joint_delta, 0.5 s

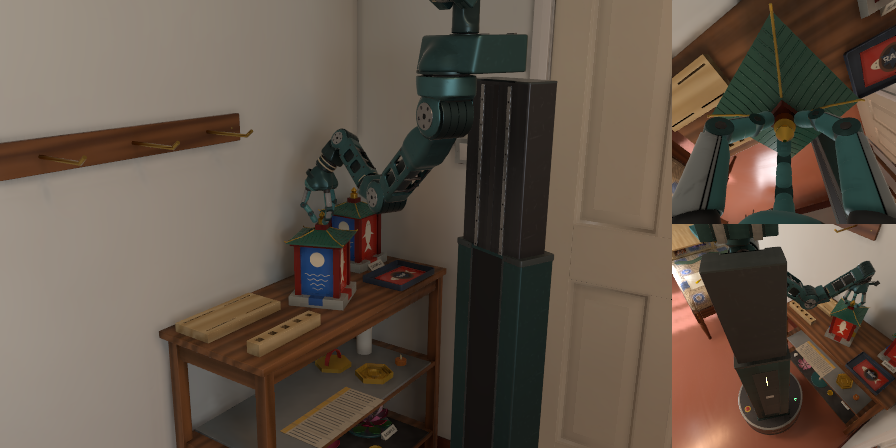R joints 93 41 82 32 -97 135, 113 -530 256, -1 0 -100, -81 59 1, 27, tips 0 -22 151, 20 12 151, -18 10 151. Torso joints 757. Base. Camera 1047 1234 782, -47 -84 -26, -87 49 -1

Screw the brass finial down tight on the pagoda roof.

R514571354608362198504t500498501i500500501m498502501 B500500500
